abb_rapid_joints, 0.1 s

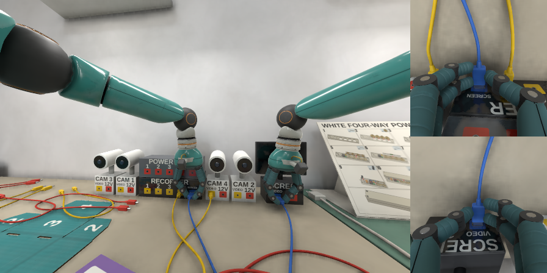R joints 106 48 -95 70 103 -66 -53, 620 -161 881, 11 7 -99, -10 99 6, 12, tips 0 -15 145, 12 14 146, -12 13 146. L joints 106 40 -92 65 101 -70 -47, 621 107 881, 10 -5 -99, 5 100 -5, 12, tips 0 15 145, 12 -15 146, -12 -13 146. Torso joints 448. Base. Head 7 0. Camera 193 11 1062, 99 12 0, 12 -99 0
T_ROB_R: MoveAbsJ [105.7,48.4,-95.0,70.4,102.6,-66.1,-53.3], vmax, fine, tool0;
T_ROB_R: g_MoveTo 11.8;
T_ROB_R: Set_thumb [0.0,-15.2,144.6];
T_ROB_R: Set_index [11.5,14.2,146.0];
T_ROB_R: Set_middle [-11.5,13.1,146.2];
T_ROB_L: MoveAbsJ [105.7,40.1,-91.9,64.6,100.5,-70.1,-47.4], vmax, fine, tool0;
T_ROB_L: g_MoveTo 12.2;
T_ROB_L: Set_thumb [0.0,15.4,144.6];
T_ROB_L: Set_index [11.5,-14.5,145.5];
T_ROB_L: Set_middle [-11.5,-13.1,146.1];
Set_torso [447.7];
Set_base [0.0,0.0,0.0];
Set_head [6.8,0.1];

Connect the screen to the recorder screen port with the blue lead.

T_ROB_R: MoveAbsJ [105.4,47.4,-94.7,67.8,102.5,-65.9,-54.2], vmax, fine, tool0;
T_ROB_R: g_MoveTo 0.0;
T_ROB_R: Set_thumb [0.0,7.1,133.1];
T_ROB_R: Set_index [11.5,-3.7,138.0];
T_ROB_R: Set_middle [-11.5,-5.9,137.8];
T_ROB_L: MoveAbsJ [105.3,39.1,-91.6,62.1,100.4,-69.6,-48.6], vmax, fine, tool0;
T_ROB_L: g_MoveTo 0.6;
T_ROB_L: Set_thumb [0.0,-7.1,133.0];
T_ROB_L: Set_index [11.5,3.4,137.2];
T_ROB_L: Set_middle [-11.5,5.0,138.0];
Set_base [-0.1,0.0,0.0];
